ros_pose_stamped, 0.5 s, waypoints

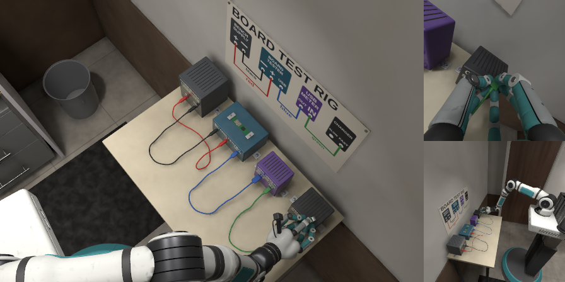R 754 -185 90, 91 12 -39, 1 -96 -28, 16, tips 0 -17 148, 15 -5 147, 11 13 148, -9 12 147, -15 -5 147. Base. Camera 385 -274 1369, 20 33 -92, 85 -53 -1
pose: {position: {x: 0.7544, y: -0.1848, z: 0.0899}, orientation: {x: -0.831, y: 0.075, z: -0.537, w: 0.123}}
gripper: {position: 0.0164}
thumb: {thumb_x: 0.0000, thumb_y: -0.0171, thumb_z: 0.1478}
index: {index_x: 0.0150, index_y: -0.0050, index_z: 0.1466}
middle: {middle_x: 0.0105, middle_y: 0.0126, middle_z: 0.1475}
ring: {ring_x: -0.0091, ring_y: 0.0122, ring_z: 0.1474}
little: {little_x: -0.0146, little_y: -0.0046, little_z: 0.1472}
base: {forward: 0.0000, left: 0.0000, turn_left: 0.000}

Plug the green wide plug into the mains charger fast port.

pose: {position: {x: 0.7548, y: -0.1841, z: 0.0861}, orientation: {x: -0.835, y: 0.075, z: -0.532, w: 0.121}}
gripper: {position: 0.0000}
thumb: {thumb_x: 0.0000, thumb_y: 0.0021, thumb_z: 0.1367}
index: {index_x: -0.0080, index_y: 0.0023, index_z: 0.1320}
middle: {middle_x: -0.0058, middle_y: -0.0089, middle_z: 0.1313}
ring: {ring_x: 0.0066, ring_y: -0.0086, ring_z: 0.1315}
little: {little_x: 0.0102, little_y: 0.0035, little_z: 0.1314}
base: {forward: 0.0001, left: 0.0000, turn_left: 0.000}
